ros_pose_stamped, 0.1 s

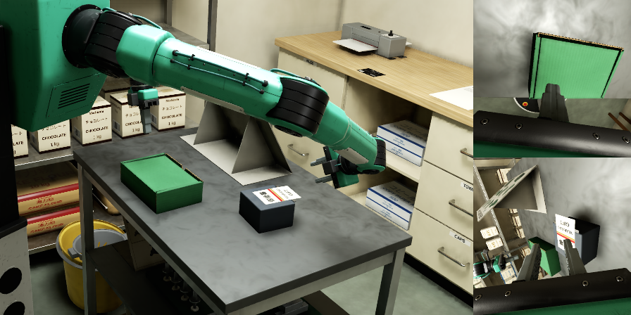R 535 -524 1024, 30 76 -57, -21 -53 -82, 35. L 480 26 1007, -9 -24 -97, -35 -90 26, 0. Base. Camera -882 -1183 1763, 76 49 -42, 57 -82 6
right_pose: {position: {x: 0.5354, y: -0.5244, z: 1.0242}, orientation: {x: -0.870, y: 0.165, z: -0.089, w: 0.456}}
right_gripper: {position: 0.0350}
left_pose: {position: {x: 0.4804, y: 0.0257, z: 1.0074}, orientation: {x: 0.975, y: -0.182, z: -0.023, w: 0.129}}
left_gripper: {position: 0.0000}
base: {forward: 0.0000, left: 0.0000, turn_left: 0.000}

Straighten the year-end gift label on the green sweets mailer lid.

right_pose: {position: {x: 0.5385, y: -0.5192, z: 0.9978}, orientation: {x: -0.841, y: 0.163, z: -0.101, w: 0.507}}
left_pose: {position: {x: 0.4804, y: 0.0256, z: 1.0074}, orientation: {x: 0.975, y: -0.182, z: -0.023, w: 0.128}}
base: {forward: 0.0001, left: 0.0000, turn_left: 0.000}
